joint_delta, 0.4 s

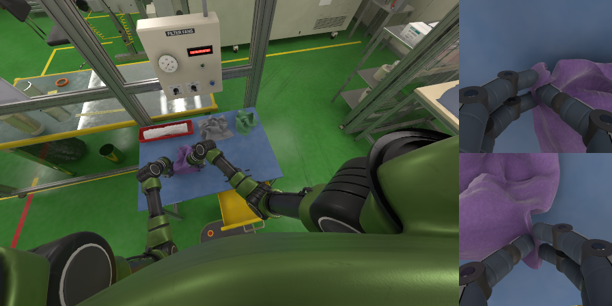R joints -30 11 80 34 -68 111, 496 77 873, 10 0 -99, 0 -100 0, 0, tips 0 -9 146, 12 5 146, -12 8 147. L joints 8 -8 100 27 -54 138, 497 239 874, 10 0 -99, 90 -42 9, 0, tips 0 9 144, 12 -6 146, -12 -3 146. Torso joints 747. Base. Camera 95 -14 1734, 45 -11 -88, -23 -97 0

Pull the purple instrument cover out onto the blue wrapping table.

R481463507511516513500t500529483i500480489m500478488 L506461503499501491500t500477487i500518491m500519490 B500500500
